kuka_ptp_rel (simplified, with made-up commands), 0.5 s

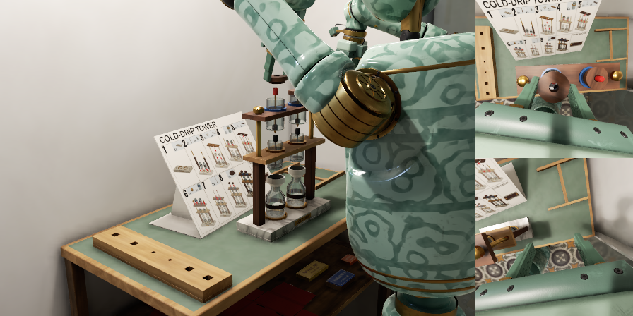R joints 130 76 -96 105 145 -129 77, 443 -424 378, 18 0 -98, -1 -100 0, 71. L joints 141 4 -100 91 140 -90 96, 447 -66 424, 34 -10 -94, -27 -96 1, 53. Torso joints 301. Base. Camera -297 960 564, 63 -73 -27, -76 -65 -2

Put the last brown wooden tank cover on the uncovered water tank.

L: PTP_REL {A1 -0.83, A2 -0.39, A3 -0.24, A4 -1.00, A5 -0.62, A6 0.24, A7 -0.54}
L: GRIP(42.8)
